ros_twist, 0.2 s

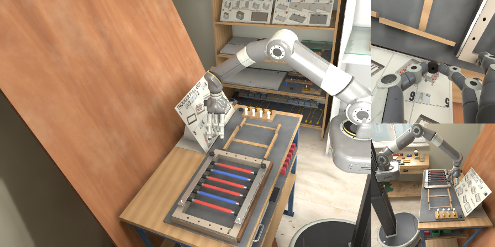R 676 -209 990, 0 5 -100, -2 100 5, 19, tips 0 -22 175, 30 96 176, 0 20 177, -30 99 174. Base. Camera 372 1226 2060, 26 -78 -58, -97 -23 -12

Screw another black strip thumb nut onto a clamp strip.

twist: {linear: {x: 0.055, y: 0.286, z: 0.000}, angular: {x: 0.03, y: 0.00, z: 0.50}}
gripper: {position: 0.004}
thumb: {thumb_x: 0.000, thumb_y: 0.000, thumb_z: 0.000}
index: {index_x: 0.000, index_y: -0.005, index_z: 0.003}
middle: {middle_x: 0.000, middle_y: 0.000, middle_z: 0.000}
ring: {ring_x: 0.000, ring_y: -0.015, ring_z: 0.008}
cmd_vel: {linear: {x: 0.000, y: 0.000}, angular: {z: 0.00}}
